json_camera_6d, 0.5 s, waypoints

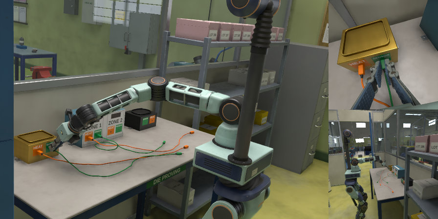R -484 164 1593, -63 51 59, 60 -15 78, 11. Base. Camera 1515, 11 -96 -27
{"arm": {"position": [-0.484, 0.164, 1.593], "rotation": [-0.487, -0.848, 0.210, 0.603, -0.152, 0.783], "gripper": 0.011}, "base": [0.000, 0.000, 0.000]}

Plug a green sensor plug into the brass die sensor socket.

{"arm": {"position": [-0.481, 0.163, 1.592], "rotation": [-0.482, -0.850, 0.214, 0.608, -0.149, 0.779], "gripper": 0.035}, "base": [0.000, 0.000, 0.000]}
